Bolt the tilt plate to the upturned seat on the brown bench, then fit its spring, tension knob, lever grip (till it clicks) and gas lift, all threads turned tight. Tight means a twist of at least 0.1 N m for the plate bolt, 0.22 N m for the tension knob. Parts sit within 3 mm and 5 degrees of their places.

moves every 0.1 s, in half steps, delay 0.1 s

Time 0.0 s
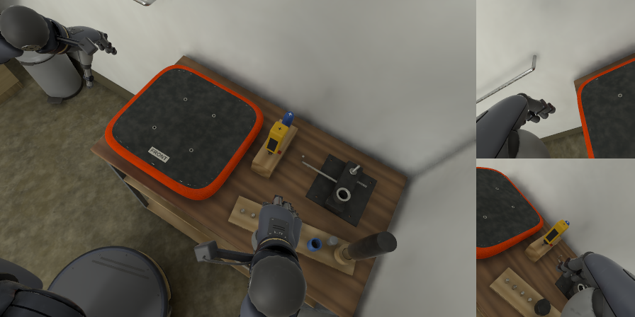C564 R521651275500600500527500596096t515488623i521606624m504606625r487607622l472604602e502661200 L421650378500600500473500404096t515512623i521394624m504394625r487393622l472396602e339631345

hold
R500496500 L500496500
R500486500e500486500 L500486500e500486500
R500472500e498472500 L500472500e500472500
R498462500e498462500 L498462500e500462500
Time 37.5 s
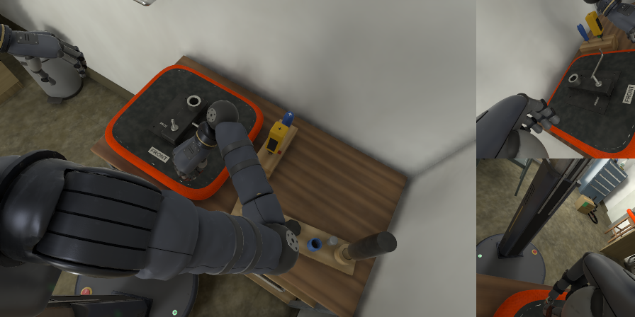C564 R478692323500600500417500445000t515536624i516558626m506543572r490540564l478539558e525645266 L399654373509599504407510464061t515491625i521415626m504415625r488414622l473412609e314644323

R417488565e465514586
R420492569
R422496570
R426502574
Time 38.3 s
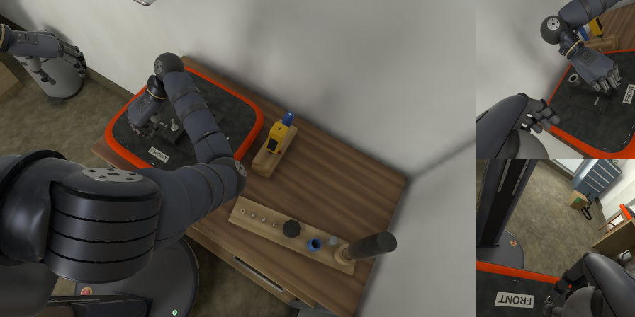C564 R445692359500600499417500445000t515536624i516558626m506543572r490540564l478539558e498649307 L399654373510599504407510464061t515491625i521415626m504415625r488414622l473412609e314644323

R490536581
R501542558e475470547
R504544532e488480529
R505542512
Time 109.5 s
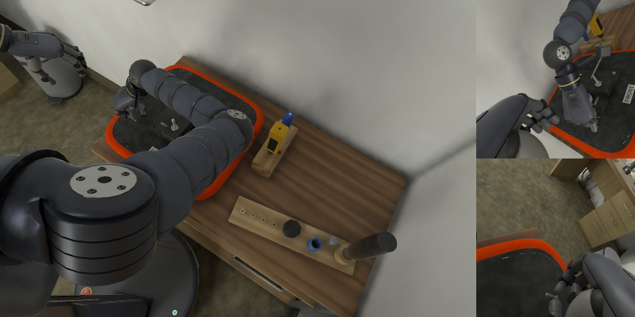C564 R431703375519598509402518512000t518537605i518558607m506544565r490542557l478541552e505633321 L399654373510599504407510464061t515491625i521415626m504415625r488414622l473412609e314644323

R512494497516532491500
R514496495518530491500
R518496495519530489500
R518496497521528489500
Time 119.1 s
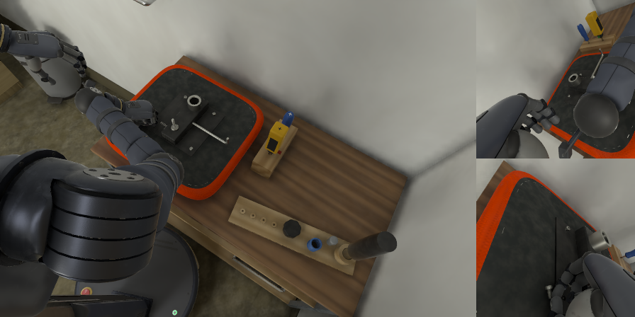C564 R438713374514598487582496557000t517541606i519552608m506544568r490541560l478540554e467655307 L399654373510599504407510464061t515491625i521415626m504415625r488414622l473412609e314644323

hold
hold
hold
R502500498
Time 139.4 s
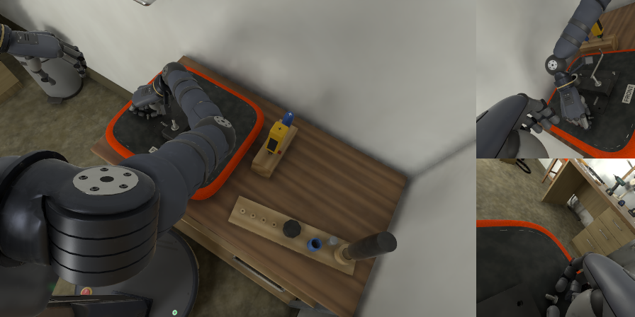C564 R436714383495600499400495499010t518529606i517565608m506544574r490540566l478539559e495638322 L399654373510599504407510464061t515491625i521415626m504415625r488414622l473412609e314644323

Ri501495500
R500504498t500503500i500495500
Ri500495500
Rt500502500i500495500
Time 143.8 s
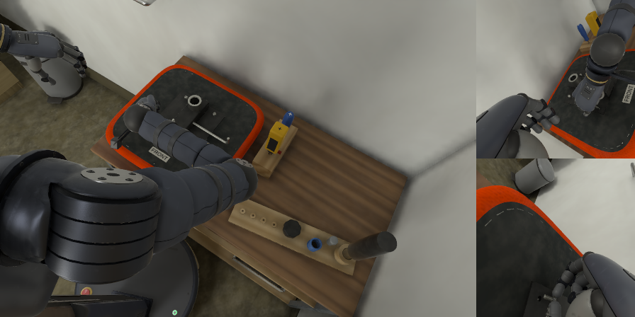C564 R446709376539589522440507580000t517535606i519555608m507545565r490542557l478541552e507648301 L399654373510599504407510464061t515491625i521415626m504415625r488414622l473412609e314644323

R498500498513510483500
R498502496515510481500e474514499
R498500496515510479500t502504498
R500500496515512479500
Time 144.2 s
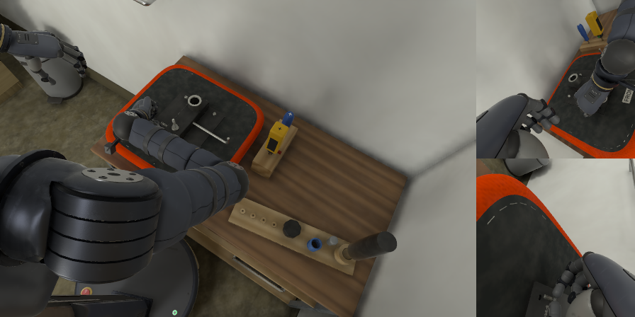C564 R446709376551582527446506584000t517535606i519555608m507545565r490542557l478541552e503651301 L399654373510599504407510464061t515491625i521415626m504415625r488414622l473412609e314644323

R498500494515512481500
R498502494515510481500
R498500496515510481500
R498500496515510481500
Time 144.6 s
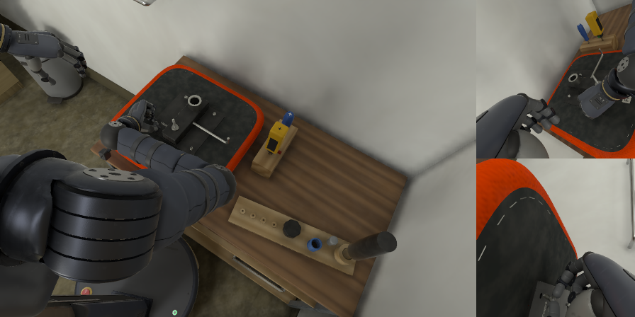C564 R447708375566569531455503589000t519535606i519555608m507545565r490542557l478541552e494655300 L399654373510599504407510464061t515491625i521415626m504415625r488414622l473412609e314644323

R498500496513510483500
R498500496511508485500
R498500498
hold
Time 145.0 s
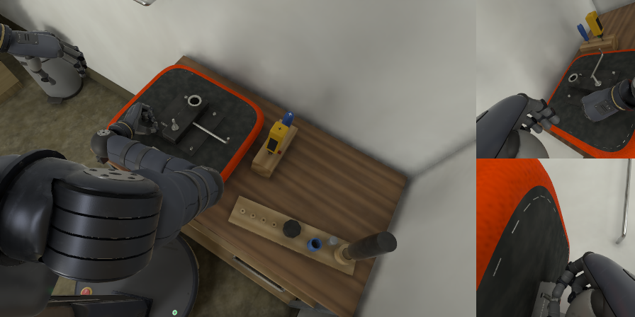C564 R446708374574559532460500592000t519535606i519555608m507545565r490542557l478541552e489656300 L399654373510599504407510464061t515491625i521415626m504415625r488414622l473412609e314644323

R500500500
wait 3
R502500498
R502502498
hold
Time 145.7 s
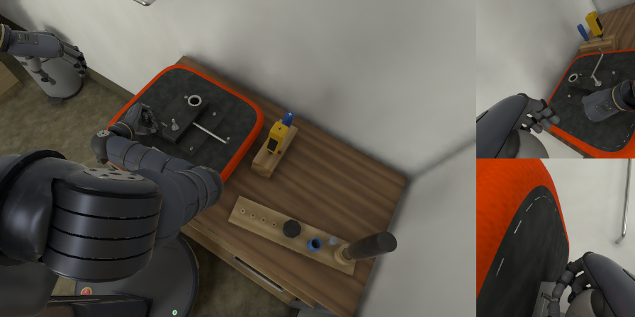C564 R447708374574559532460500592000t519535606i519555608m507545565r490542557l478541552e489656300 L399654373510599504407510464061t515491625i521415626m504415625r488414622l473412609e314644323

R500502500
hold
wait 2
R500502500
hold
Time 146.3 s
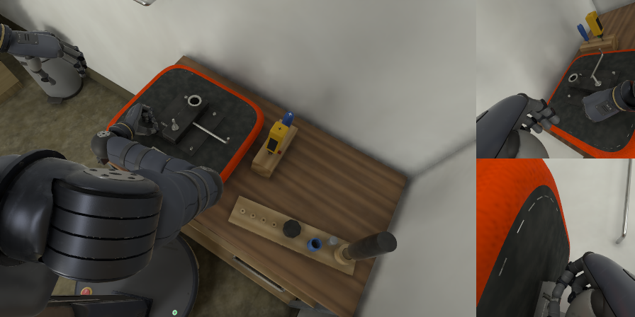C564 R447709374574559532460500592000t519535606i519555608m507545565r490542557l478541552e489656300 L399654373510599504407510464061t515491625i521415626m504415625r488414622l473412609e314644323

hold
R498502500
hold
R500500498
hold
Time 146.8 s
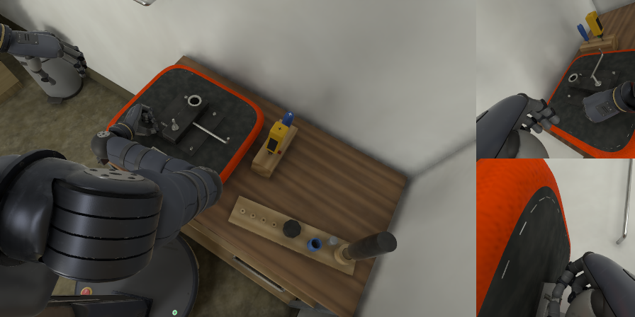C564 R446709374574559532460500592000t519535606i519555608m507545565r490542557l478541552e489656300 L399654373510599504407510464061t515491625i521415626m504415625r488414622l473412609e314644323

hold
R500500500
hold
R500502500
Rt500504498i501495497
R498500500
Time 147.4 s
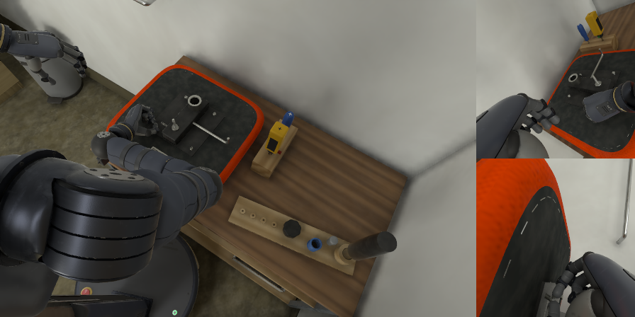C564 R447709374574559532460500592000t519535606i519555608m507545565r490542557l478541552e489656300 L399654373510599504407510464061t515491625i521415626m504415625r488414622l473412609e314644323

R496500498
hold
R498500498
R498500498
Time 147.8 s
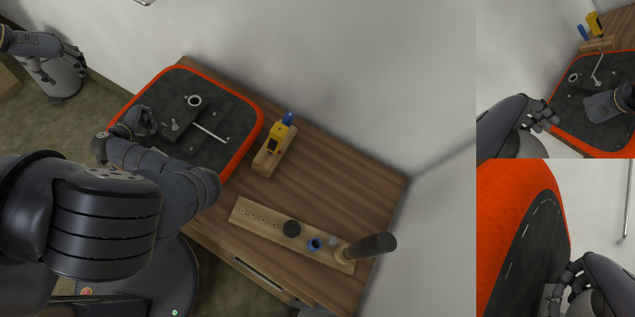C564 R446709374574559532460500592000t518535606i519555608m507545565r490542557l478541552e488657300 L399654373510599504407510464061t515491625i521415626m504415625r488414622l473412609e314644323

R496502498
hold
hold
hold
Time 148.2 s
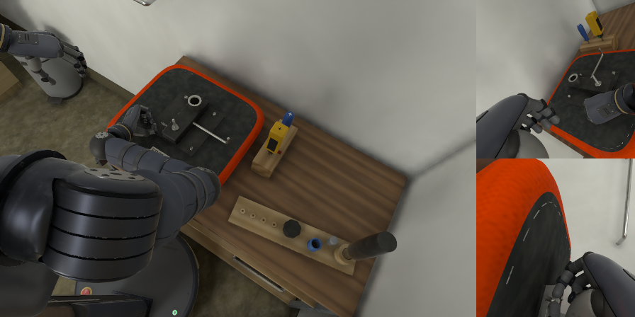C564 R445710374574559532460500592000t518534606i519555608m507545565r490542557l478541552e488657300 L399654373510599504407510464061t515491625i521415626m504415625r488414622l473412609e314644323

R498500500
hold
hold
hold
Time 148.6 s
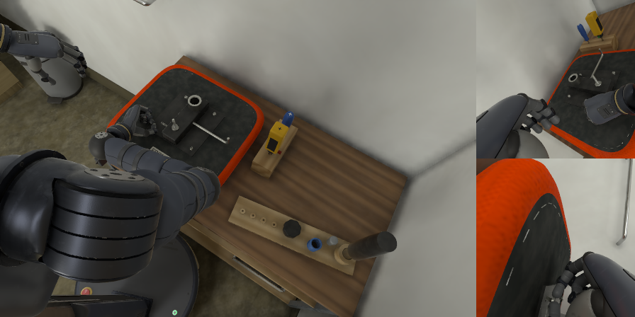C564 R445710374574559532460500592000t518534606i519555608m507545565r490542557l478541552e487657300 L399654373510599504407510464061t515491625i521415626m504415625r488414622l473412609e314644323

R502500498
hold
hold
hold
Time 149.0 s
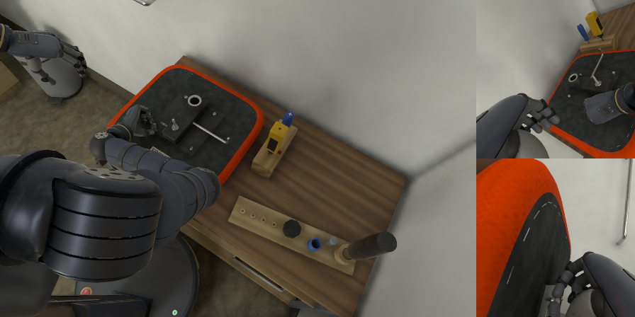C564 R445710374574559532460500592000t518534606i519555608m507545565r490542557l478541552e488657300 L399654373510599504407510464061t515491625i521415626m504415625r488414622l473412609e314644323

R500502498
hold
hold
R500502500
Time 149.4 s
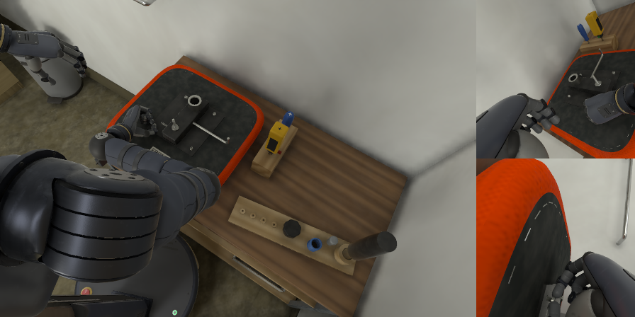C564 R445710373574559532460500592000t518534606i519555608m507545565r490542557l478541552e488657300 L399654373510599504407510464061t515491625i521415626m504415625r488414622l473412609e314644323

R502502500t500503499i500496497
Ri500496498m500500501r500500501l500500501
Rt500502500
Rm500499502
Ri501497498m500500501
Rt500501500i500499500m500500499
Rt500499500i500501500
Rt500498500i499502500
Rt500496501i499504500
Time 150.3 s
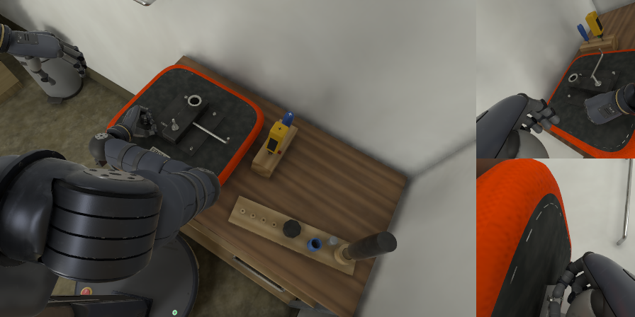C564 R445710373574559532460500592001t517534606i519556608m507544565r490542558l478541553e488657299 L399654373510599504407510464061t515491625i521415626m504415625r488414622l473412609e314644323

Rt500495500i499505500
Rt500493501i499510500m500499504r500499503l501499502
Rt500497500i499508500m500500506r500499505l501499504
Rt500499500m500500506l500500503
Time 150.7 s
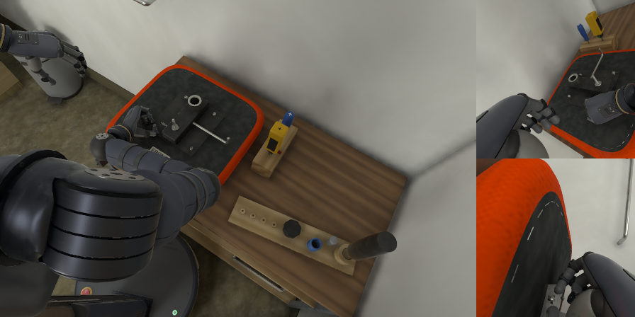C564 R445710373574559532460500592012t517527607i517565608m507544568r490541561l479540555e488657299 L399654373510599504407510464061t515491625i521415626m504415625r488414622l473412609e314644323

Rm500500506r500499504l500500503
Rr500500502
Rr500500502
R498496500l500500501
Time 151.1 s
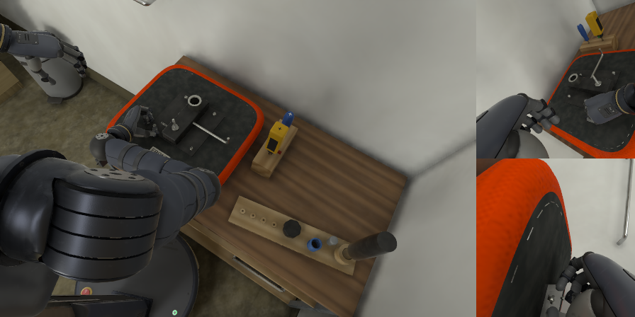C564 R445710373574559532460500592012t517528607i517567608m507544574r490541565l478540558e488657299 L399654373510599504407510464061t515491625i521415626m504415625r488414622l473412609e314644323

R494480498r500500501
R490464495498500504500l500499501e508494508
R492460494495500514500
R494464496489498525500
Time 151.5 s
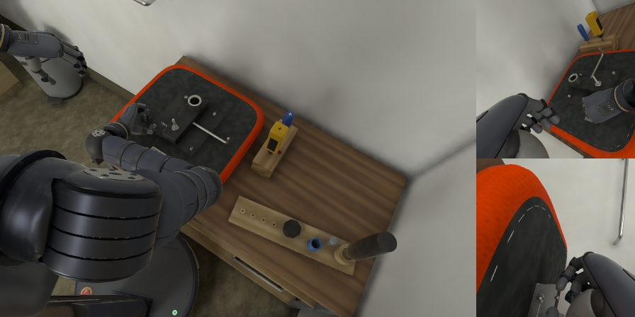C564 R443704373571563531460500592012t517528607i517567608m507544574r490541566l478539559e490656300 L399654373510599504407510464061t515491625i521415626m504415625r488414622l473412609e314644323

R498466496486496529500l501500501
R500466496484496533500t500496500i500504500
R504466498484496535500t498488501i499512500
R506464500484496533500t497483507i498516507
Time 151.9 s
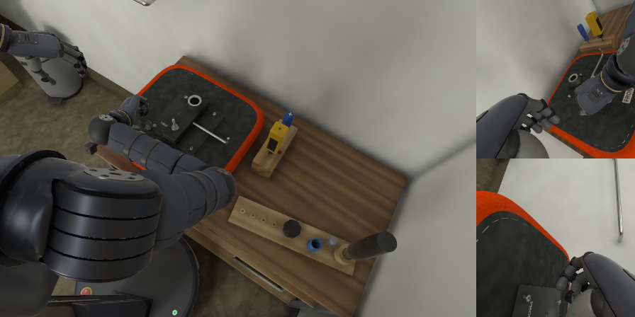C564 R443697372552582525457500590018t517524607i517571608m507544574r490541566l479539560e498654298 L399654373510599504407510464061t515491625i521415626m504415625r488414622l473412609e314644323

R510464499484498533500
R514464499484498533500
R516464499484498533500t499498502e548474497
R516464499484498533500
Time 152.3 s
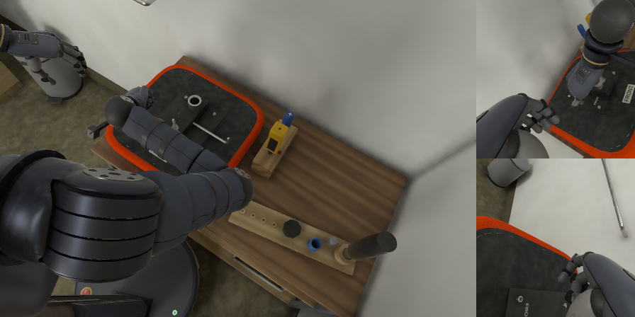C564 R444691371532593516455500589038t515510614i515583615m507544574r490541566l479539560e505651297 L399654373510599504407510464061t515491625i521415626m504415625r488414622l473412609e314644323

R516468501486498529500t501500500
R512476499487498523500
R506486500493498514500
hold
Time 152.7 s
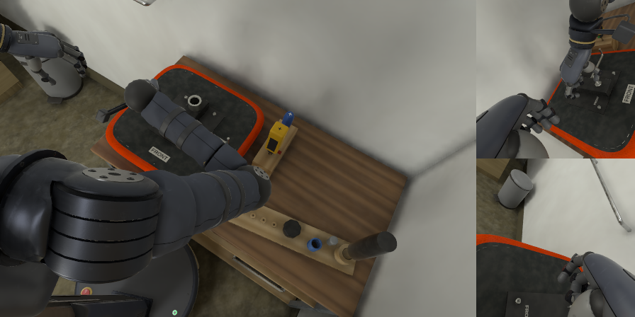C564 R446685371513599507454500589038t515510614i515583615m507544574r490541566l479539560e514646297 L399654373510599504407510464061t515491625i521415626m504415625r488414622l473412609e314644323

R500500500
hold
R504498498t500498503i500502503
R526482493500496498500
R549464489502492498500
